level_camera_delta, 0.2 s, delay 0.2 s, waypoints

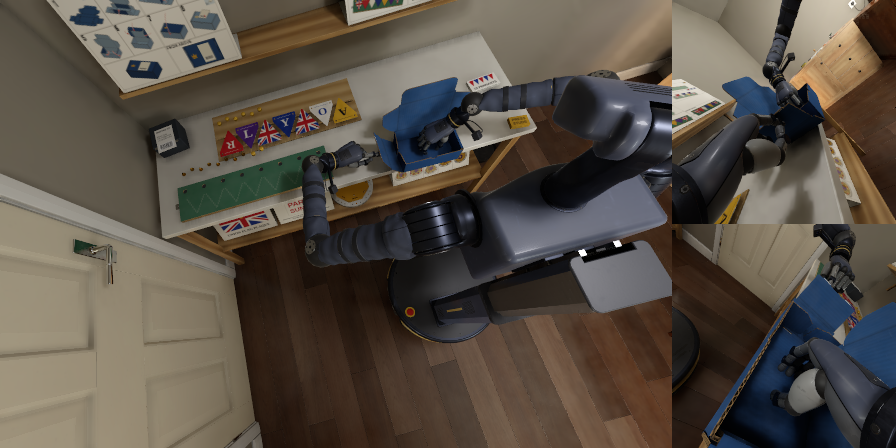R 264 1039 638, -1 100 0, -97 0 -25, 30, tips 15 25 124, 21 70 126, 4 69 125, -13 70 121, -27 72 109. L 7 994 576, 43 85 29, -81 51 -29, 0, tips 33 -78 94, 28 -109 122, 5 -40 64, -10 -37 59, -22 -38 54. Base. Camera 1806, -10 94 32, 99 10 0

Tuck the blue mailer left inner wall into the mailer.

R503508500500501499504t501496501i499501500l500500500 L557486522494500485500t500498500i500498499m500500500r500500501l500500501
